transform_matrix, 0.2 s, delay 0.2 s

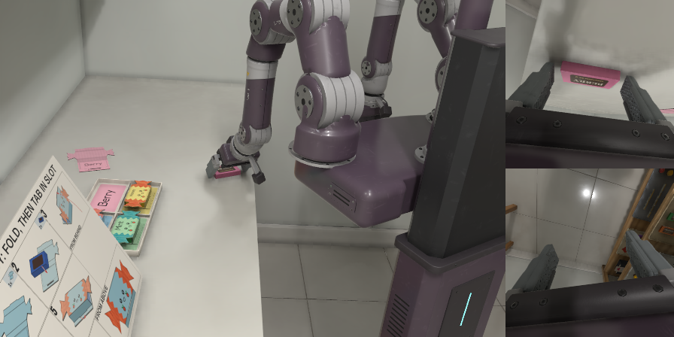R 354 -208 83, 1 0 -100, 7 100 0, 94. L 475 156 21, 64 -5 -77, 8 100 -1, 92. Base. Camera -671 820 712, 74 -48 -46, -51 -85 7
right matrix: -0.997 0.073 0.009 0.354 0.073 0.997 -0.002 -0.208 -0.009 -0.001 -1.000 0.083; gripper: 0.094
left matrix: -0.767 0.076 0.637 0.475 0.055 0.997 -0.053 0.156 -0.640 -0.006 -0.769 0.021; gripper: 0.092
base: 0.000 0.000 0.000

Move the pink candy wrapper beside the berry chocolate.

right matrix: -0.997 0.073 0.009 0.354 0.073 0.997 -0.002 -0.208 -0.009 -0.002 -1.000 0.083
left matrix: -0.770 0.072 0.634 0.473 0.054 0.997 -0.048 0.159 -0.636 -0.003 -0.772 0.051
